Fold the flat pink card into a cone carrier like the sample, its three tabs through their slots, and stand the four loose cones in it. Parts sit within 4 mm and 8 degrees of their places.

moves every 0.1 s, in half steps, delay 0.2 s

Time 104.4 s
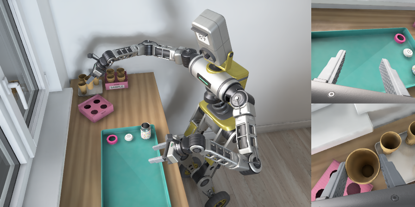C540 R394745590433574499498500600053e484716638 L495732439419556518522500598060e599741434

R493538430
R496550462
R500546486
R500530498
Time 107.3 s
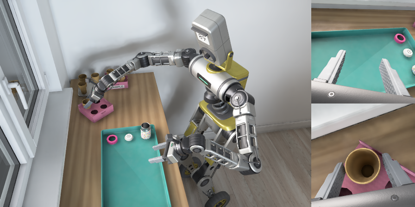C540 R392770567433574497496500600065e479726621 L495732440419556519522500598060e600741434

R512438500
R515434520500502500500
R517450554500508500500
R514470589500514502503
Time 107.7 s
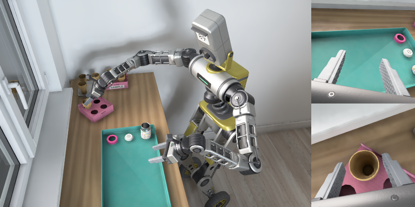C540 R394760568433574497496500600065e479722625 L495732440419556519522500598060e600741434

R511486608500518502500
R510496618500520502500
R511496620500520502500
R511498620500520502500
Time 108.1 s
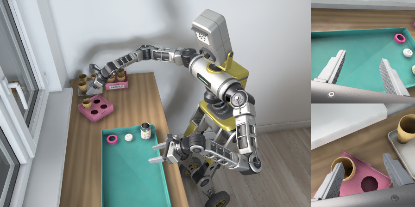C540 R397754584432573504505500600068e483720635 L495732440419556519522500598060e600741434

R511496620500522502500
R511496620500522502503
R510496618503520504500
R507508606502518502500
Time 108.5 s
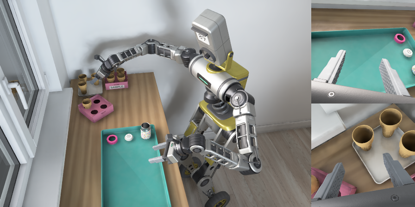C540 R399753613432572515522500597068e494715650 L495732440419556519522500598060e600741434

R499524581500514502500
R494534552
R492536524500502500500
R493526507500502500500
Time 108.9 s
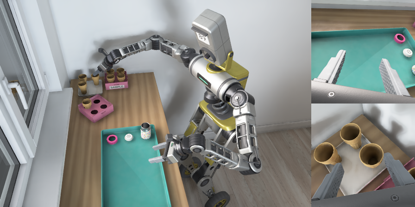C540 R400755632433571523533500594071e499714655 L495732440419556519522500598060e600741434

R496514501
hold
hold
hold
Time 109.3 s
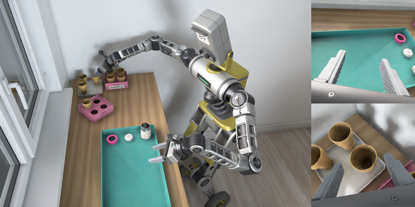C540 R398761636434571524535500594071e499715655 L495732440419556519522500598060e600741434

R494506501
R488514502500500500495
R481528507
R475534510
R479532507
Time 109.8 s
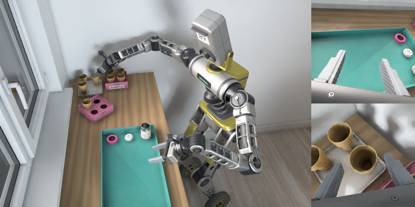C540 R397762636434571524535500594065e498715654 L495732440419556519522500598060e600741434

R486522504
R494510503
R498502502500500500497
R500500500500500500497
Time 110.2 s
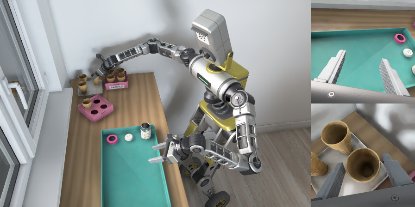C540 R393768637434571524534500594066e495718651 L495732440419556519522500598060e600741434

hold
hold
hold
R500500500500500500497
hold
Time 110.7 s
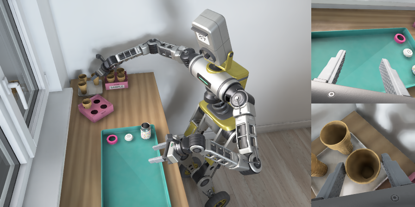C540 R393769637434571524535500594063e495718651 L495732440419556519522500598060e600741434

R500500500500500500497
hold
R500500500500500500497
hold
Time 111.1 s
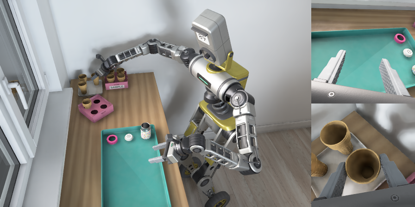C540 R393769637434571524534500594057e495718651 L495732440419556519522500598060e600741434

R500500500500500500497
hold
R500490500
R500472500
R500446500
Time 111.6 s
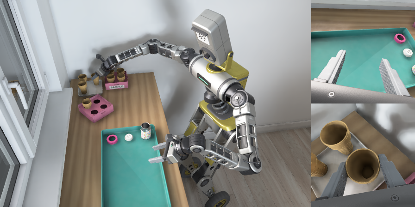C540 R393769637434571524534500594053e495718651 L495732440419556519522500598060e600741434

R500418500
R501406492e501474504
R502414475500498500500
R506440448500494500500
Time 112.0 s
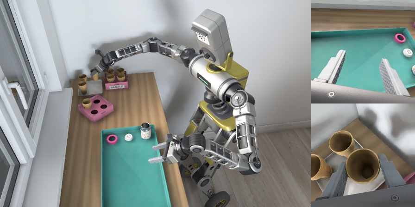C540 R393758637434571524535500594053e496716652 L495732440419556519522500598060e600741434

R511472415500490500500
R514492393500490500500
R514500384500490500500
R514502382500488500500
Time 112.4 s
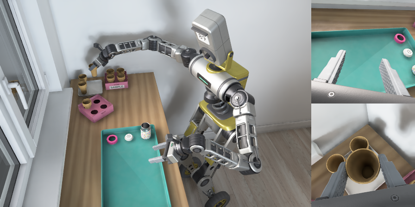C540 R394745627433571521531500595053e494713650 L495732440419556518522500598060e600741434

R516502382500488500500
R516502382500488500500
R516502384500488500500
R516502384500488500500e467502444
